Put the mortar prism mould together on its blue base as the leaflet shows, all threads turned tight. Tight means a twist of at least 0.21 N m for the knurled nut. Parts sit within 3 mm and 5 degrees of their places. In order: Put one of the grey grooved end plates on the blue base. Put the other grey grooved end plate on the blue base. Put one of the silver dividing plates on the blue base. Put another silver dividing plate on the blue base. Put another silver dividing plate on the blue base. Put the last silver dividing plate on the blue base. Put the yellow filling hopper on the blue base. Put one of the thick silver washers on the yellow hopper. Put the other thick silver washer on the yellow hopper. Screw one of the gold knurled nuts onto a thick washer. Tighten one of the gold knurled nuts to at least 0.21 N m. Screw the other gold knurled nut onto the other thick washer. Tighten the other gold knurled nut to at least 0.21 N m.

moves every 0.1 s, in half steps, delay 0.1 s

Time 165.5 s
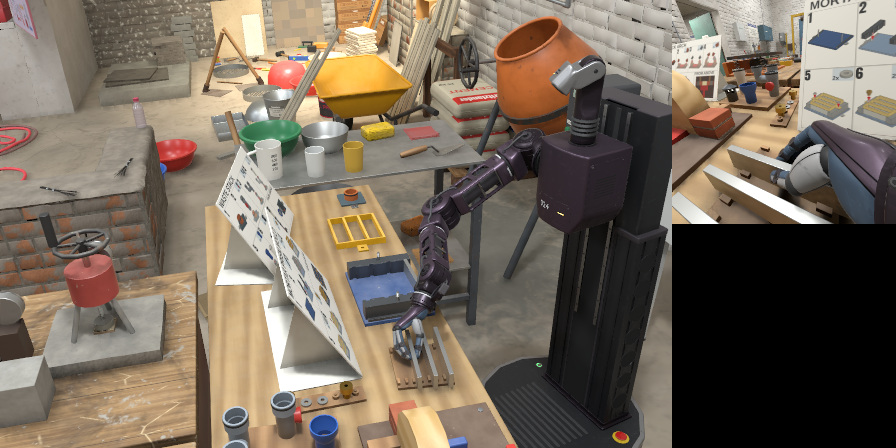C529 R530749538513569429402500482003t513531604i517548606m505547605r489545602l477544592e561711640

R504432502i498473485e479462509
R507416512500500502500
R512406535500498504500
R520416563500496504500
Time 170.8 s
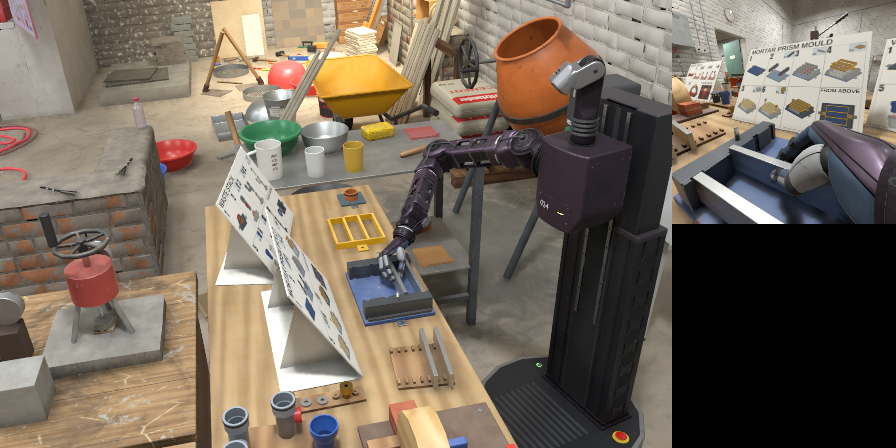C529 R527746615512570429407482467003t513531604i517548606m503546605r489543602l478542591e570700712

R502508500
R502508500t500541472m501490495l501499500
R502506500
hold
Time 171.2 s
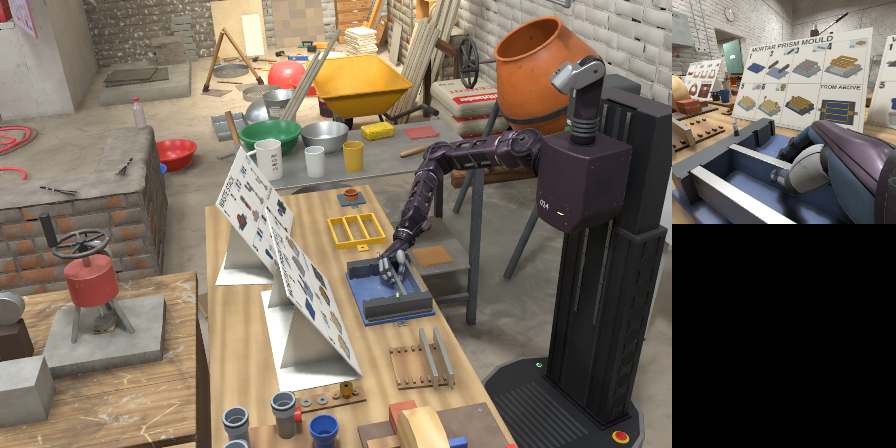C529 R527748615512570429407482467003t513531604i517548606m503546605r489543602l478542591e570701712

hold
R500498500
hold
hold
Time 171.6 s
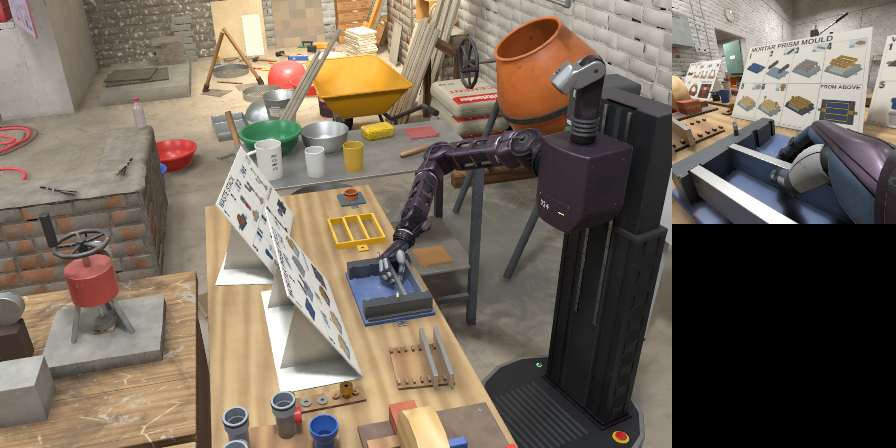C529 R527748615512570429407482467003t513531604i518548606m504546605r490543602l478542591e570701712

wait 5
Rt500540474i498472484m500491496l501498499
Rt497521491i499486494m500495498r501497499l500499500
Rt500499500i500501500m501500500r500501500l500501500
R502500500t500498500i500502500m500503500r500502500l500502500
Rt500496500i500504500m500504500r500505500l500504500
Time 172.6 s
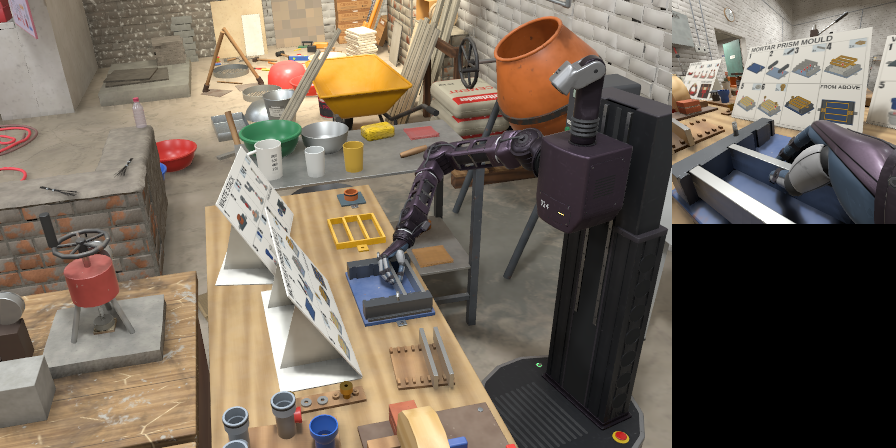C529 R527748615512570429407482467007t514529604i517550606m504548605r490545602l478542591e570701712

Rt499494500i500506500m500508500r500509500l500512500
Rt499495500i500505499m500505500r500508500l499511500
Rt499498500i500502499l499509500
Ri500499500r500502500
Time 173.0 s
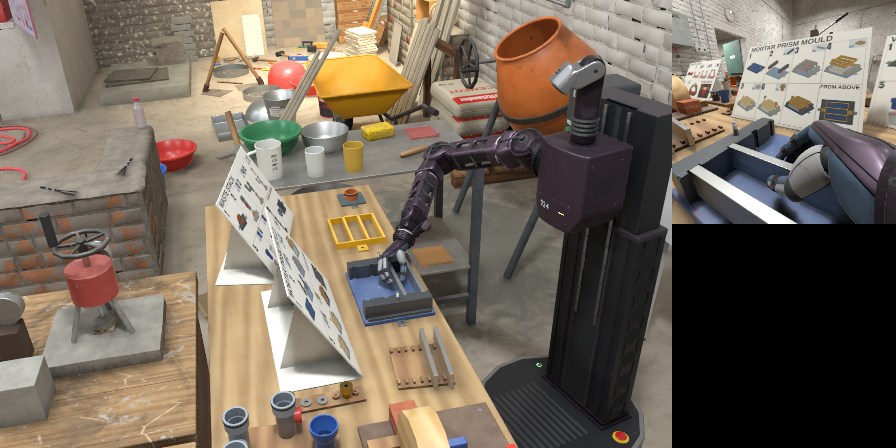C529 R527748615512570429407482467018t513524604i517555605m503554605r490553602l477554591e570701712

R502490498r500501500
R504478498
R506456494
R507436491
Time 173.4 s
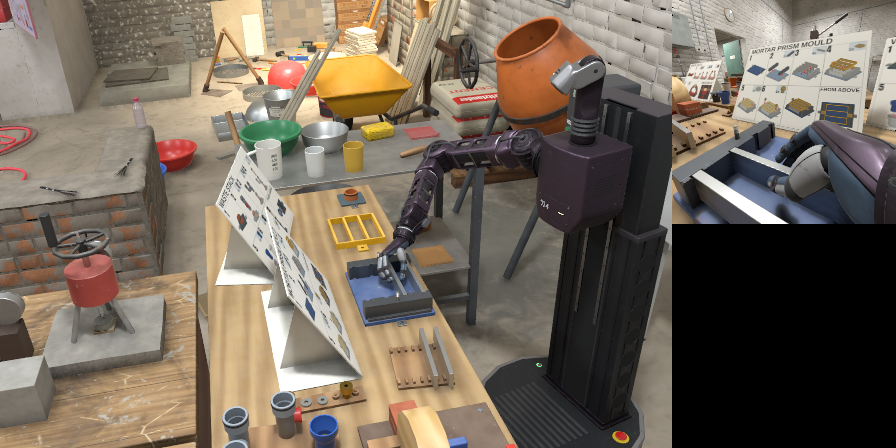C529 R527745615512570429407482467017t513524604i517554606m503554605r490554602l477556591e570700712

R516428471500502498500
R532438446500504496500
R547458421500504496500
R556480406502504494500e466532440
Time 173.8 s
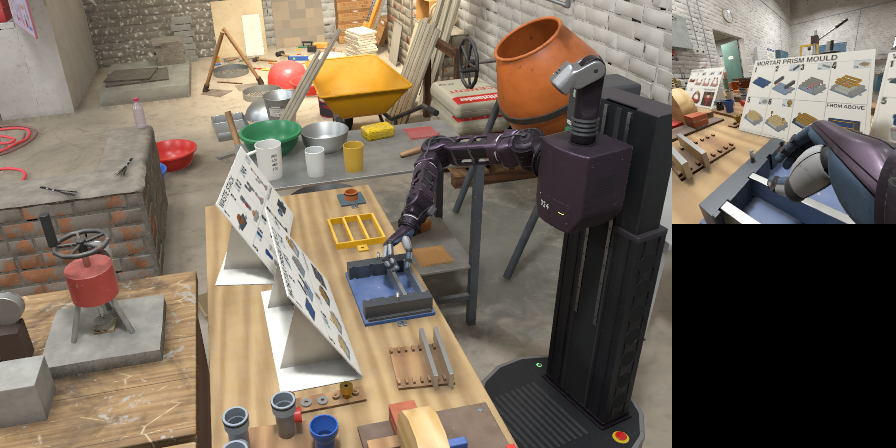C529 R532732608512569429406484469017t513524604i517554606m503554605r490554602l477556591e568696711

R553496400502506494500e463538422
R549500398502506494500e464540408
R541500395502506494500e467538400
R531498394501506492500e472536392
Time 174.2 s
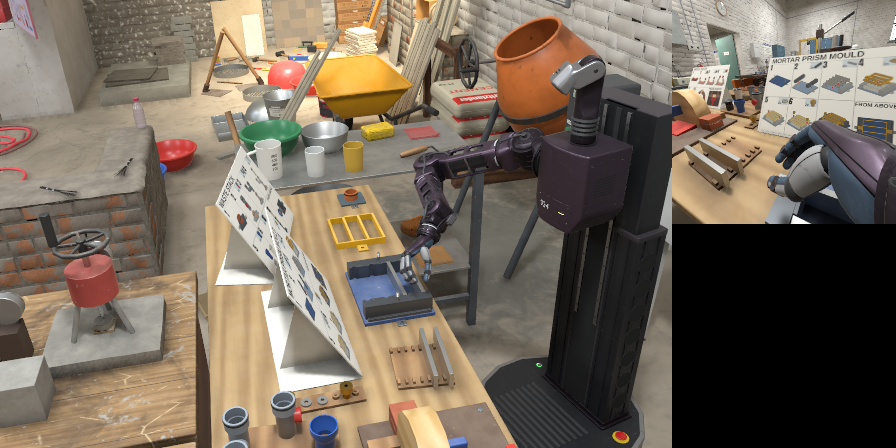C529 R542731588512570429405488472017t513524604i517554606m503554605r490554602l477556591e561703696

R519498390501506492500e476526385
R508500389501506492500e484518381
R496500388502506494500e490508384
R488498389502506494500e496500386
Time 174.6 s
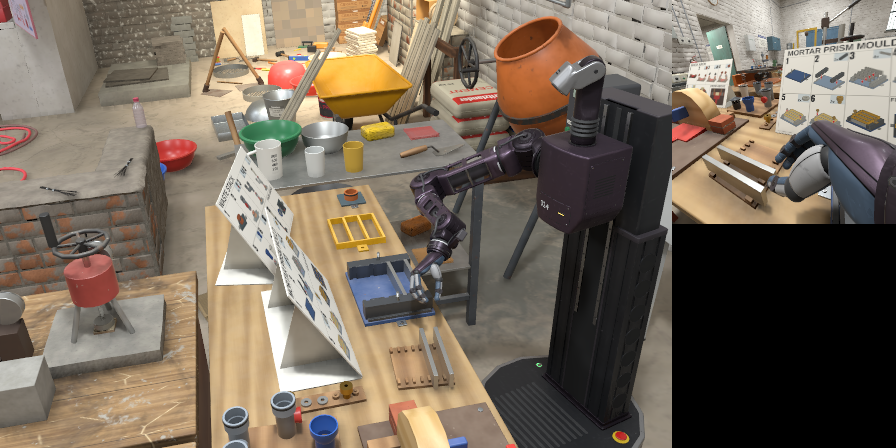C529 R545731566513570429403494476017t513524604i517554606m503554605r490554602l477556591e556708673

R483498397500506496500e501494396
R482498407500506496500
R485508421500506496500
R488520437502504496500
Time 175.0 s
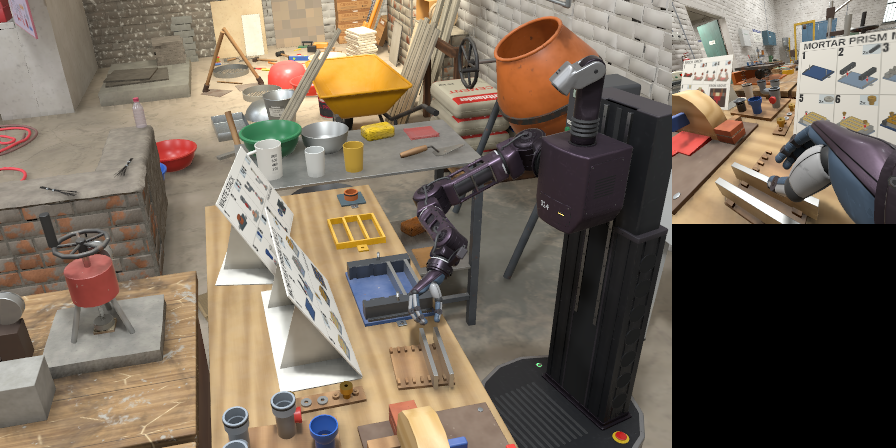C529 R541731546513569429402498480017t513524604i517554606m503554605r490554602l477556591e556708652

R493530460
R497532480
R500524494
R500512500
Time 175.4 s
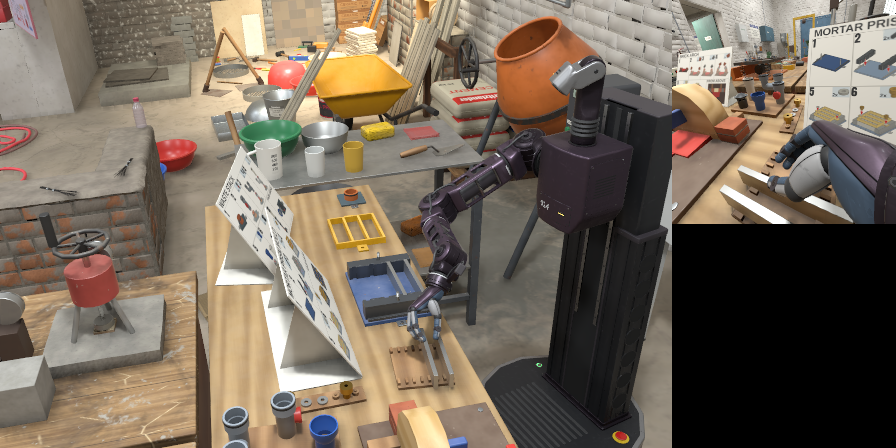C529 R540737539513570430402500481017t513524604i517554606m503554605r490554602l477556591e559710642

hold
hold
hold
R502514502500502500500
R500530502
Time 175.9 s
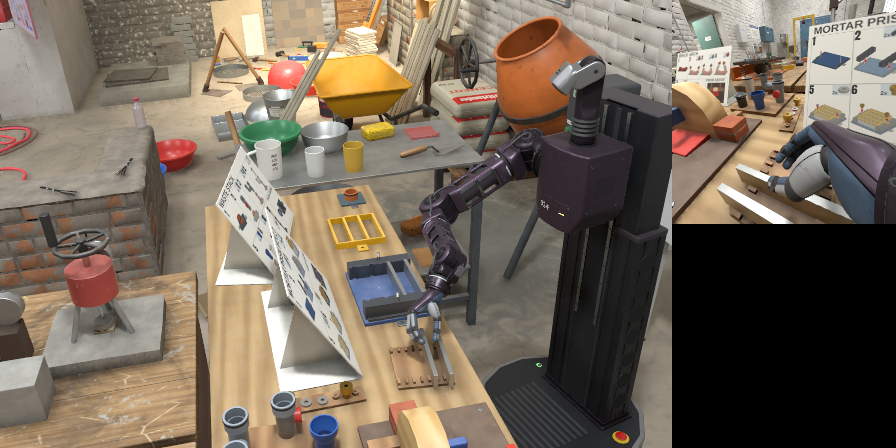C529 R539739539513570430402500482017t513524604i517554606m503554605r490554602l477556591e560711642

R500542500
R502542498e510516499
R504536500e508514499
R502526500e506510500
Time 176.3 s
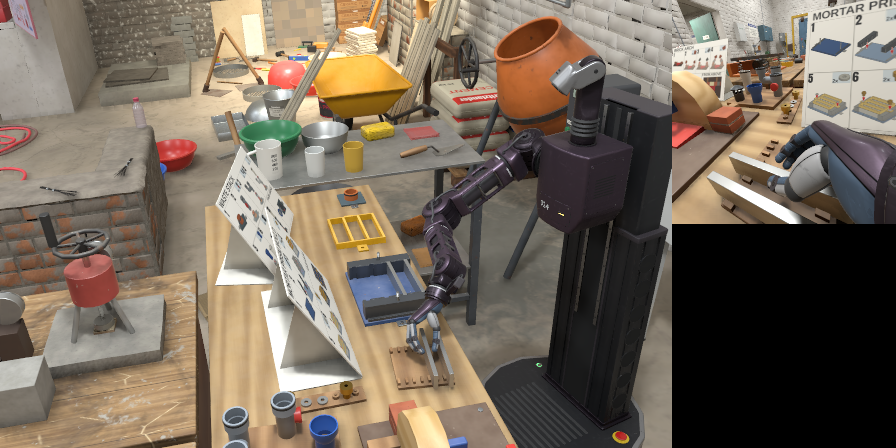C529 R539747539513570429402500482017t513524604i517554606m503554605r490554602l477556591e562714642

R502514500
hold
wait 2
Rt500505500i500493499m500495500r500495500l500496500
hold
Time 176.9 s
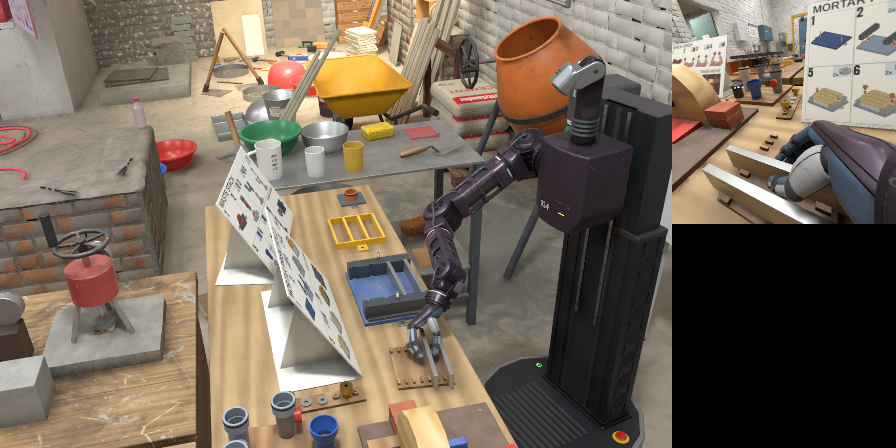C529 R539749539513570429402500482017t513524604i517554606m503554605r490554602l477556591e562715642

Rt500505500i500494500m500495500r500495500l500496500
Rt500504500i501500500m500495500r500495500l500496500
Rt500499500m500495500r500495500l500496500
Rt500508497i500494498m500498499r500494500l500493500
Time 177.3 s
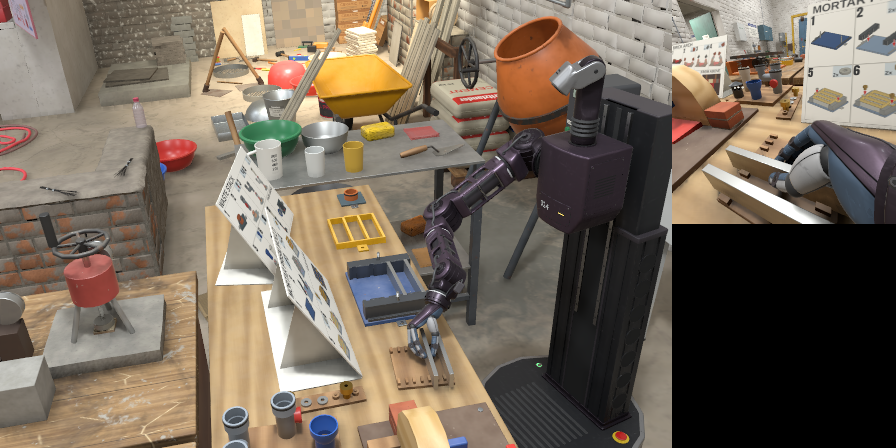C529 R539749539513570429402500482008t513528605i518549606m503548605r490548602l476551591e562715642

Rt503526488i499484494m500494496r500496499
Rt506540475i498477488m501490493r501494497
R504490500t507543470i498475486m501488493r501492496
R502472500i497475486r501493497l501498499
